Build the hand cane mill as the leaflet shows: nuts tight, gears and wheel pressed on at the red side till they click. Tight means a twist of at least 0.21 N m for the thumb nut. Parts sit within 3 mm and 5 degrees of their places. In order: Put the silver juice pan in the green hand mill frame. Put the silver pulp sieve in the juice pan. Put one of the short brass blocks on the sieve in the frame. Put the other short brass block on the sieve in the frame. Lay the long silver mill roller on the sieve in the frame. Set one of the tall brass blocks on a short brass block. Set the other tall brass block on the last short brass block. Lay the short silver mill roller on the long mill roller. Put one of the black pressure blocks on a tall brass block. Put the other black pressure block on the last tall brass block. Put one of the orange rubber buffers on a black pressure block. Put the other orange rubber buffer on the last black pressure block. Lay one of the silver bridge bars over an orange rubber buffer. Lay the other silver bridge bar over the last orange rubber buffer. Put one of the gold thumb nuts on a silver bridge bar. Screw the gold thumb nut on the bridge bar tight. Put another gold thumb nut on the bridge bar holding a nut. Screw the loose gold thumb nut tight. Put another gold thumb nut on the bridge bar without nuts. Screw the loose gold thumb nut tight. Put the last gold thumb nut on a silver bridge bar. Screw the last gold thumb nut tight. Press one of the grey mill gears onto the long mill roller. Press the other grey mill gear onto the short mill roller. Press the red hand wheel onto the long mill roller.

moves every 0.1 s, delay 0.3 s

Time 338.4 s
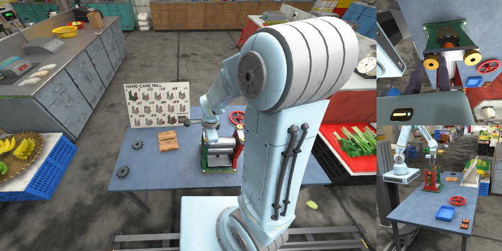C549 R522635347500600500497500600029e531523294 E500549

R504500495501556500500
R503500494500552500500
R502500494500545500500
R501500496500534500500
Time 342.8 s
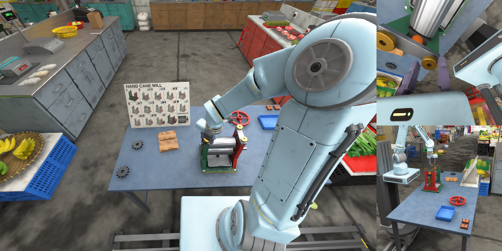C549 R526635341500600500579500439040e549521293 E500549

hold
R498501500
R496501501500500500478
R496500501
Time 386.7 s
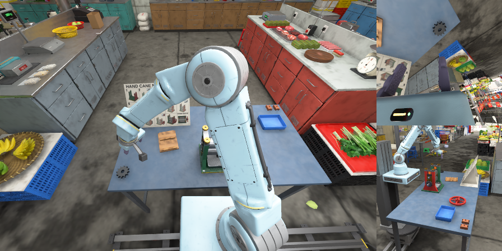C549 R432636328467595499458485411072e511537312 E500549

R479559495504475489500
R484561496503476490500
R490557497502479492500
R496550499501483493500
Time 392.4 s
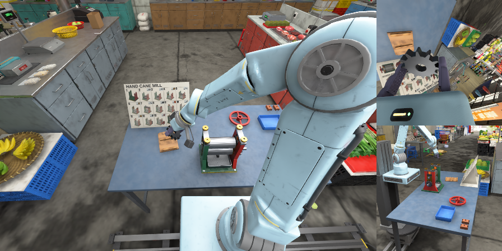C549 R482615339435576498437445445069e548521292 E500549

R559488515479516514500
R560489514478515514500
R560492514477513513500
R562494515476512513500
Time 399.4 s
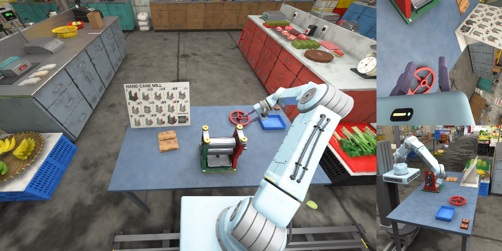C549 R584649398428569497432429516049e602571332 E500549

R510535538514469470500
R511539536511468471500
R511538532507471475500
R509534526504477480500
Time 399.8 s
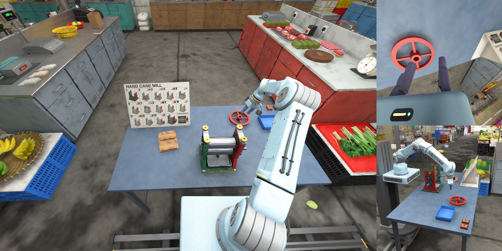C549 R587660415464593498412465466049e591576342 E500549

R506526516502486487500
R503518506501494494500
R501509501
R500504500500500499500
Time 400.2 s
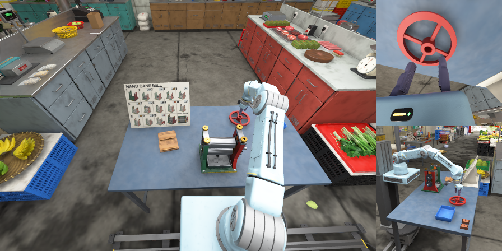C549 R592675427497600499426497433049e579591353 E500549

hold
R500500500
hold
R500501500
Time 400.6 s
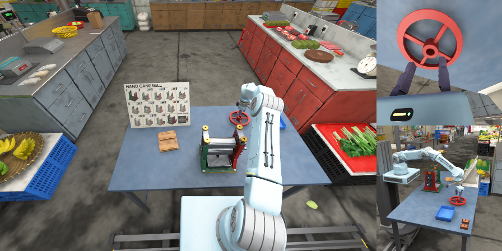C549 R592679428500600500428500431049e577595355 E500549

hold
hold
R500512500
R501523500
R501527500
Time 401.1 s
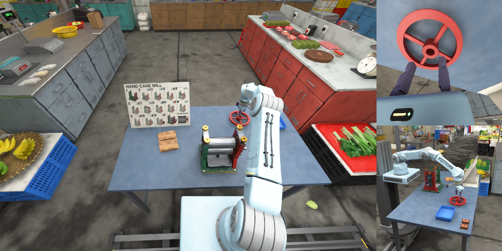C549 R592679428500600500428500431049e577595355 E500549

R501523500
R500518499
R500513500
R500506500
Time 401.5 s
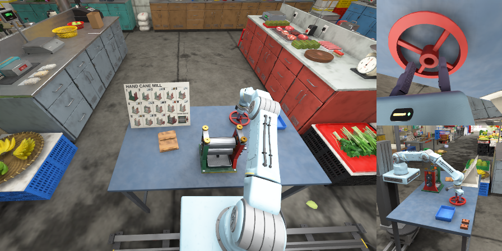C549 R593688428500600500428500431049e578600356 E500549

hold
R500500500
R500500500500500500478
hold
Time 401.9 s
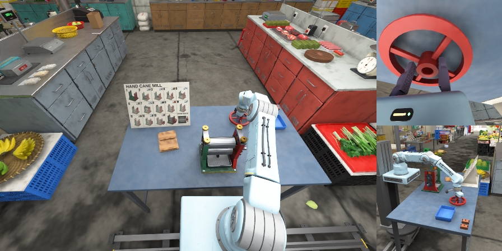C549 R593692428500600500428500431049e578605357 E500549

hold
hold
R499498500
R499491500
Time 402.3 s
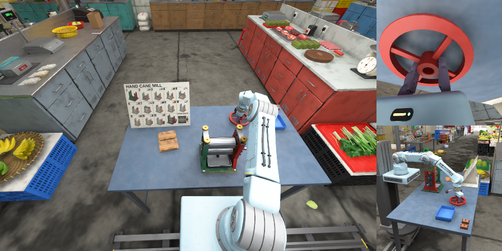C549 R593692428500600500428500431036e578605357 E500549

R500482500
R501476501
R501476500
R500481500
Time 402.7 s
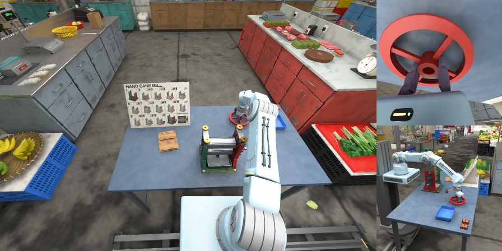C549 R592691428500600499428499431036e578604356 E500549

R500487500
R500493500
hold
hold
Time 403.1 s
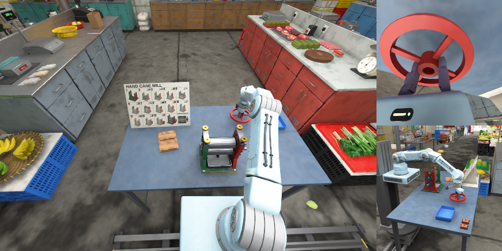C549 R592683428500600499428499431036e578598356 E500549

hold
R500488493500506505500
R501478484500513512500
R504474470498519519500
R504477458494524525500
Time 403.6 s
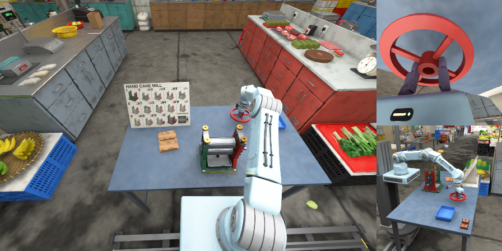C549 R592682428500600499428499431036e577597355 E500549

R504482452491527528500
R504485451488527529500
R504488452484525530500
R504488454482524530500
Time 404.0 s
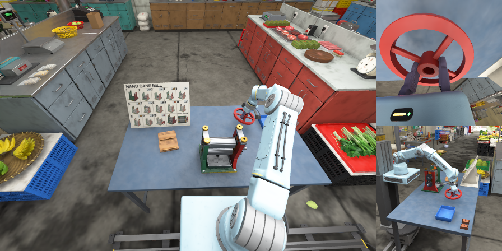C549 R593674416473596499415476453036e590586347 E500549

R504487454479522530500
R505487454477519530500
R505488453474517531500
R505488451472514530500
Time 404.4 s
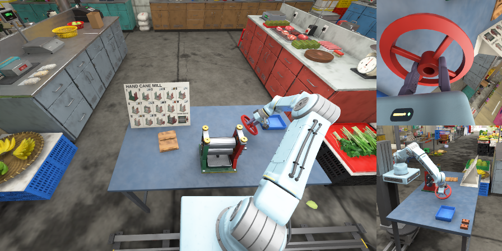C549 R595669396434575498425434495036e608583334 E500549

R502491449471511530500
R499496450472508529500
R492504461477504524500
R485510474482501518500
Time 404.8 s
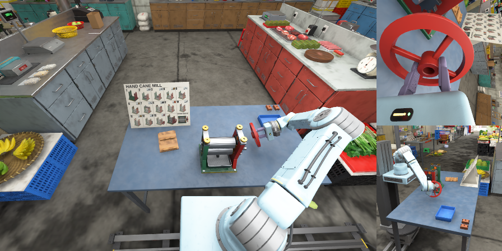C549 R597665376408538497464416539036e621588323 E500549

R482508488490500510500
R486502495
R492498498499500501500
R497499500
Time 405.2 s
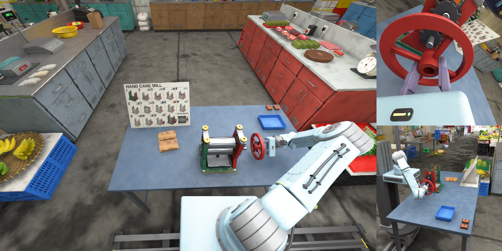C549 R594666359400504497495427568036e629597317 E500549

hold
hold
R499498500
R499498500499500501500
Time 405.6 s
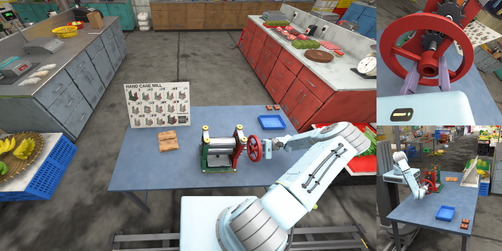C549 R590667358400501497498429570036e628598317 E500549

hold
hold
R493497498500500502500
R486496498
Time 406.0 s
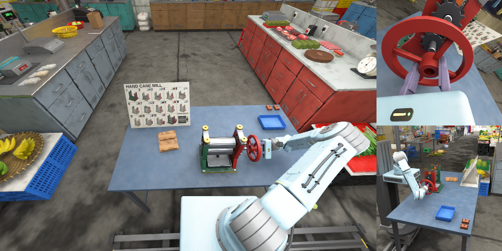C549 R590667358400500497498429571036e628598318 E500549

R484496498
R486498499499500501500
R488499499
R490499499
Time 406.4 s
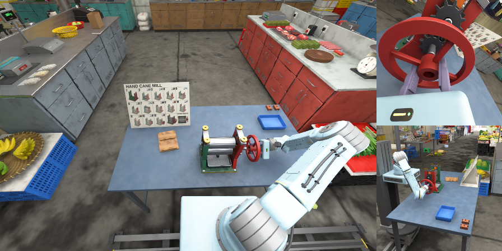C549 R586667358400499497499429571036e628597318 E500549

hold
R499498500
hold
hold
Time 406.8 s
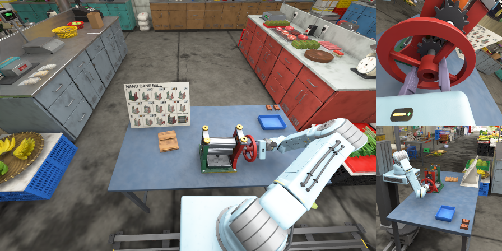C549 R581666357400498497500430571036e626596320 E500549

hold
R506499500
R512499500
R516499500
